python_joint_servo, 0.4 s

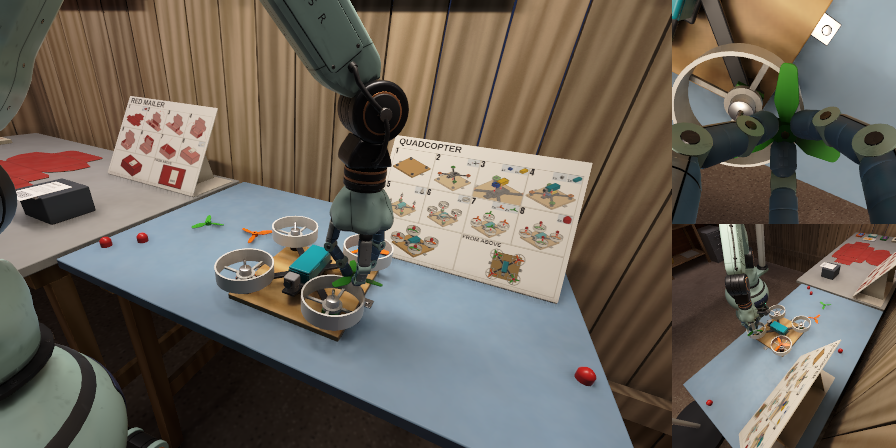R joints 44 18 115 10 39 38, 297 -300 111, 1 -1 -100, 1 -100 1, 10, tips 0 -13 146, 12 7 146, -11 6 146. Torso joints 218. Base. Camera -109 -419 406, 83 33 -45, 40 -92 7
arm.servo_j([0.760, 0.314, 2.006, 0.182, 0.688, 0.663])
arm.gripper.move(0.010)
arm.move_thumb(0.000, -0.013, 0.146)
arm.move_index(0.012, 0.007, 0.146)
arm.move_middle(-0.011, 0.006, 0.146)
torso.move(0.218)
base.move(0.000, 0.000, 0.000)

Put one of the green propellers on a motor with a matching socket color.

arm.servo_j([0.751, 0.256, 2.117, 0.193, 0.645, 0.684])
arm.gripper.move(0.000)
arm.move_thumb(0.000, -0.005, 0.142)
arm.move_index(0.001, 0.000, 0.140)
arm.move_middle(0.000, 0.000, 0.140)
